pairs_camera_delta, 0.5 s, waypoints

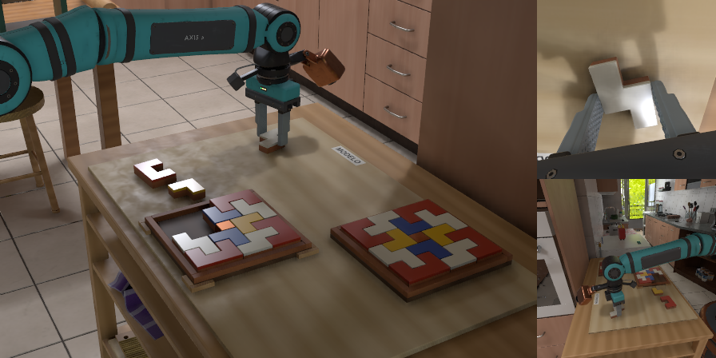R 8 -91 1604, 0 88 47, -69 -34 63, 51. Camera 704, 0 -88 -47

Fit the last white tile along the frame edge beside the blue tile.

position x=-9 y=-25 z=-36 rotation rx=-0.1 ry=+1.1 rz=+0.1 grip=-8
